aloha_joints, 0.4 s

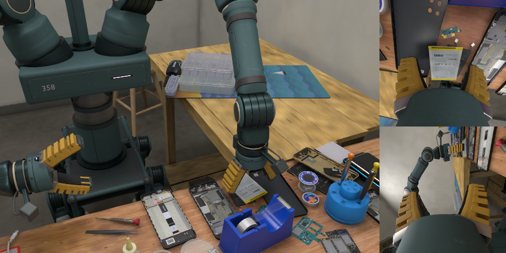R joints 47 82 52 85 14 54 -32, 581 -57 145, 0 100 0, 0 0 -100, 75. L joints 16 62 3 76 -38 42 16, 637 298 31, 2 5 -100, 5 -100 -4, 76. Torso joints 108. Camera 1128 -37 566, -78 29 -55, 35 94 0
[0.281, 1.074, 0.053, 1.326, -0.662, 0.733, 0.288, 0.87, 0.827, 1.439, 0.900, 1.488, 0.249, 0.942, -0.556, 0.86, 0.108]

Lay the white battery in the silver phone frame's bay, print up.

[0.281, 1.108, 0.042, 1.302, -0.672, 0.716, 0.282, 0.86, 0.827, 1.439, 0.900, 1.488, 0.249, 0.942, -0.556, 0.85, 0.108]
